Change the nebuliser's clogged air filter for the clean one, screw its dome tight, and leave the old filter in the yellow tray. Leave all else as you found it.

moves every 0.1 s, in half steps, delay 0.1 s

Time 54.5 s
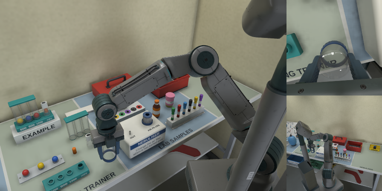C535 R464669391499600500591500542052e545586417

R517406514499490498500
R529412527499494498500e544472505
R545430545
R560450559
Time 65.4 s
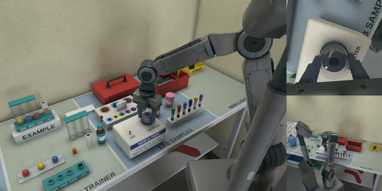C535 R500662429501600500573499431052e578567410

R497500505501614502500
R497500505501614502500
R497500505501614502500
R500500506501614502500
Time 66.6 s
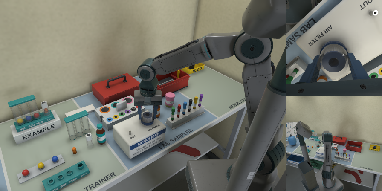C535 R502663432501600499402501517052e574565399

R504498499501592502500
R502498499501566502510
R502498499501534502509
R500498500500500500500
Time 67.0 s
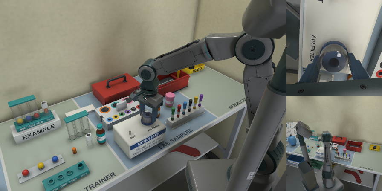C535 R502662431500600500428500570062e574564397

R498500501502450499500
R497502503502406499500
R496500501500384500500
R494500502500380500500
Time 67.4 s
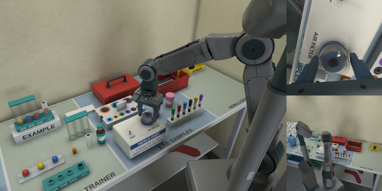C535 R502662431500600500405500531061e574565399

R494500500500380500500
R495500497502382499500e505504522
R495500497502382499500
R497500497500382500500
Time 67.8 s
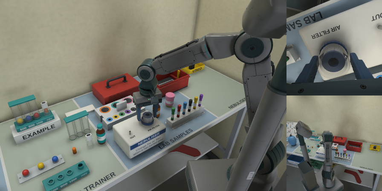C535 R501662431500600500416500446061e575565403

R496500495500380500500
R498500494500380500500
R500500494502382499500
R500500494502382499500
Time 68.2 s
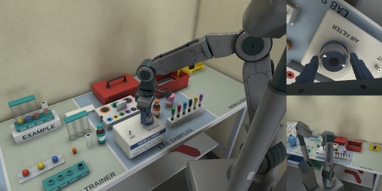C535 R500662430500600500490500401061e576566407

R503500495500382500500
R503500497499382498500
R505500496502380499500
R505500494502380499500e516508531
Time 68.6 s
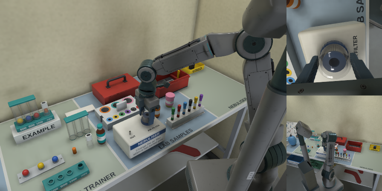C535 R500662429500600500570500429061e579567411

R505500496500382500500
R506502500500382500500
R506502500500382500500
R507500502500382500500
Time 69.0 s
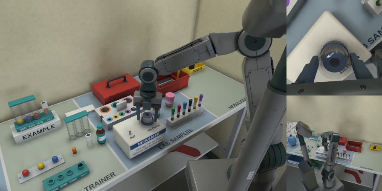C535 R501663429500600500599500510061e582570419

R506500505500380500500
R505500503502388499480
R502500501502432499500
R501500502500476500500
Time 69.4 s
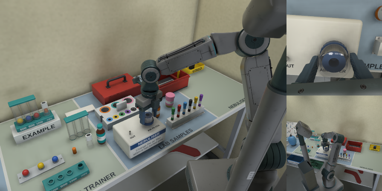C535 R503662429500600500560500580052e586574428

R500500500
hold
hold
R498500499500548500500
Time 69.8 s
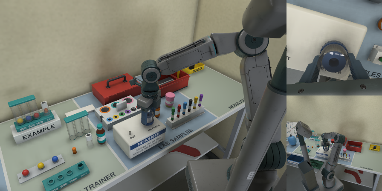C535 R503662429500600500557500582052e586574429

R497500497500594500500
R495500497500614500500
R495500497498614501500
R493500498498614501500
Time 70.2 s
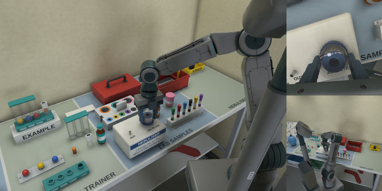C535 R502663429500600500598500520052e582570419

R494500500498614501500
R494500502501614502500
R494500502501614502500
R495500504499614502500
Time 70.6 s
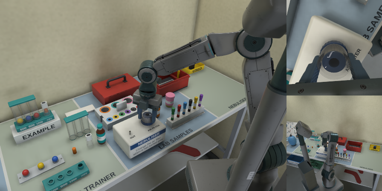C535 R501663429501600500579500439052e578567412

R495500504501614502500
R497500505501614502500
R497498505501614502500
R500498506501614502500
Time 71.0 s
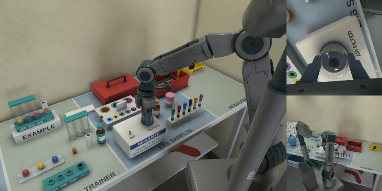C535 R500663430501600500496500400052e576566407

R500498506501614502500
R502498506501614502500
R504498505501614502500
R503498503501614502500
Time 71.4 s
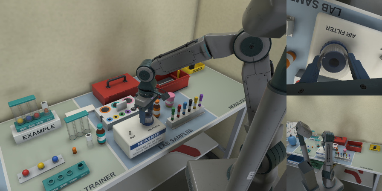C535 R500663431501600500429500430052e574566403

R505498503501614502500
R504498501501614502500
R504498501501614502500
R504498499501614502500
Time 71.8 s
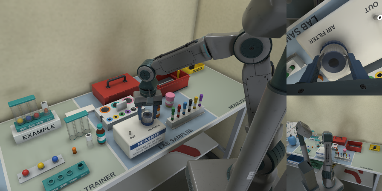C535 R502663432501600500400501507052e574565400

R504498499501610502500
R503498497501590502500
R501498498501566502510
R501498498501534502509
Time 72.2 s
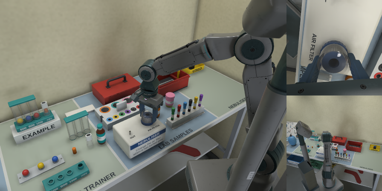C535 R502663431500600500426501568054e573564398

R500498500501500502500
R499500502502450499500
R497500503502406499500
R494500502500384500500
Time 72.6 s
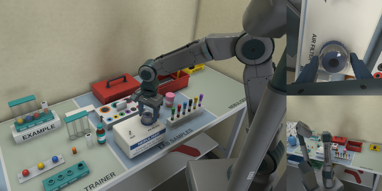C535 R502663431500600500405500531061e574564398

R494500502500380500500
R494502500502380499500
R495502497502382499500
R497500497500382500500e507506523
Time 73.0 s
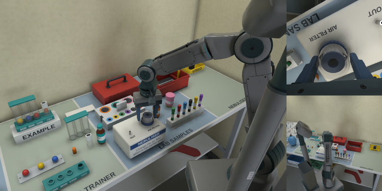C535 R501663431500600500411500455061e574565402

R497498497499382498500
R497500497502382499500
R496500495502380499500
R500500494500380500500
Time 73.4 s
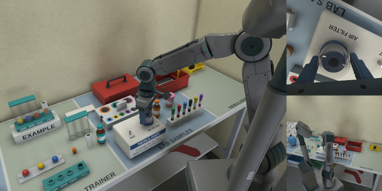C535 R500663430500600500479500402061e576566406

R500500494500382500500
R502500493502382499500
R503500495502380499500
R505500496499380498500
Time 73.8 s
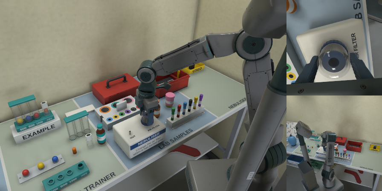C535 R500663429500600500562501422061e578567410

R505500496499382498500e514508533
R506500498500382500500
R506500500500382500500
R506500500500382500500
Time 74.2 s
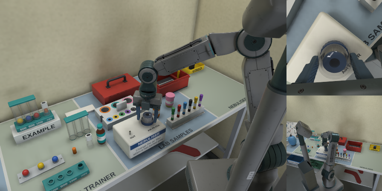C535 R501663429500600500600500499061e581569417

R506500500500382500500
R507502502500382500500
R506500505500390500480
R503500503500430500500
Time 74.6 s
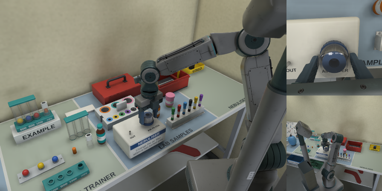C535 R502663429500600500561500580052e585573427

R501500502500474500500
hold
hold
hold
R499500498500546500500
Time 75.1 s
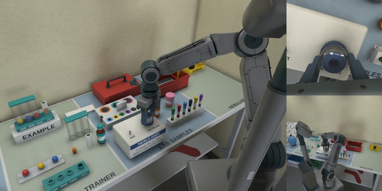C535 R503663429500600500556500583052e585574428

R497500497500592500500
R497500497500608500500
R495500497500608500500
R495500497500610500500
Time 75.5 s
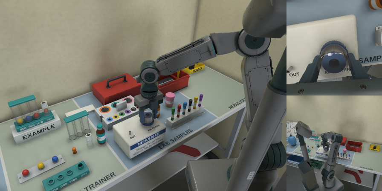C535 R502663429500600500594500533052e582570419

R494500500500610500500
R494500500500608500500
R494500502501608502500
R495500504501610502500
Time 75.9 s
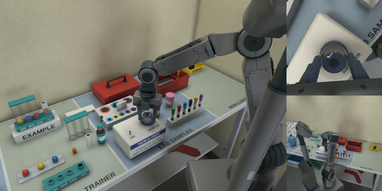C535 R501663429500600500589500454052e579567412

R495500504501610502500
R497500505501608502500
R497500505501608502500
R497500505501608502500
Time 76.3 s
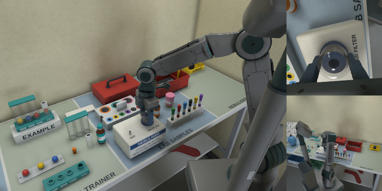C535 R500663430501600500527500404052e576566407

R500500506501610502500
R500500506501610502500
R502500506501608502500
R501500504501608502500
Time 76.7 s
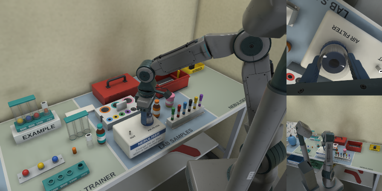C535 R500663431501600500448500414052e574566404

R503500503501610502500
R503500503501610502500
R505500503501604502500
R502500501501576502500
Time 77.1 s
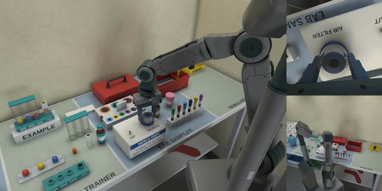C535 R501663431501600500402501479052e573565401

R502500501501548502500
R500498500501536502500
R500498500501532502500
R502498499501532502500
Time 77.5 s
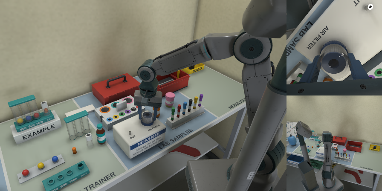C535 R502663432501600500401501516052e573565400

R502500499501532502500
R502498499501532502500
R502498499501534502500
R502498499501534502500
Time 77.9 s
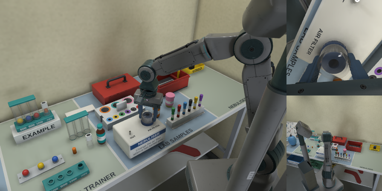C535 R502663431501600500407501538052e573565399

R502500499501532502500
R500500500500500500500
hold
hold
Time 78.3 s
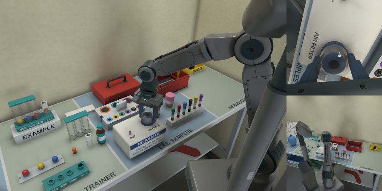C535 R502663431501600500411501546052e573564398

hold
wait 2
R502500501500504500500
R502500501500510500500
hold
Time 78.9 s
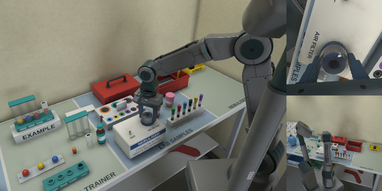C535 R502663431501600500412501548052e573564398

hold
R502500501500506500500
R502500501500508500500
hold
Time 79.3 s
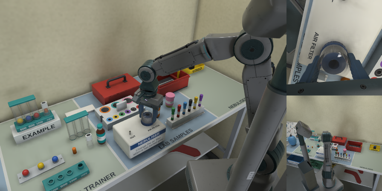C535 R502663431501600500413501549052e573564398

hold
R502498501500506500518
R502496501500506500519
R500492500
R499486498500504500507
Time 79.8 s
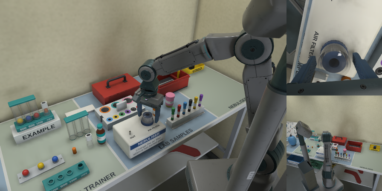C535 R502663431501600500414501551071e573564398

R499466498
R502448499499502502508
R503438497495506506500
R504438493493512511505
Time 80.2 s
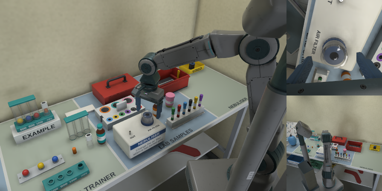C535 R503651431498600498416499555091e577563395

R502446487487522519500
R505456482483530526504
R507462481480534529500
R506464479478536532505
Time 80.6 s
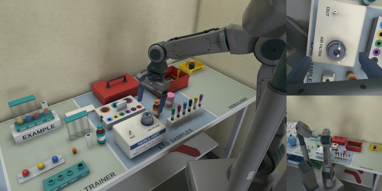C535 R503642427477596488432493573100e586560388

R504466480476538532500
R505466482476538532504
R505464482476536532500
R507464481478536532504
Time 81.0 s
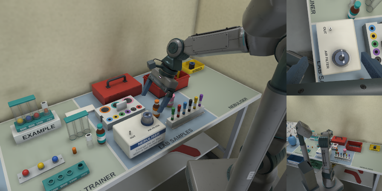C535 R504635423453587482454493588104e596558378

R507464483478536532500
R507468488480532529500
R503476491486524521500
R503484495491516513500
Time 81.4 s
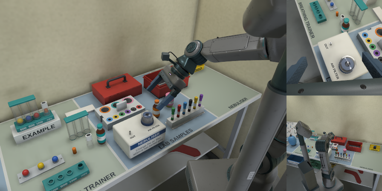C535 R506628420433573485477499597108e604559369

hold
hold
hold
hold
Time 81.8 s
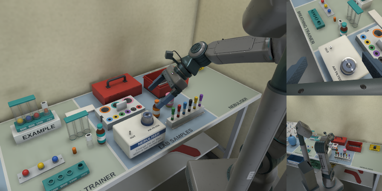C535 R506628420431571486480500598108e605559367

hold
R500500500498500501500
hold
R500500500500500500500
hold
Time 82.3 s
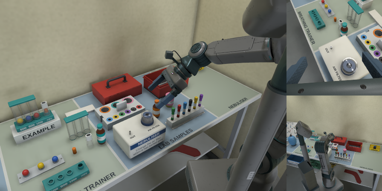C535 R506628420431570485480500598108e605559368

hold
hold
hold
hold
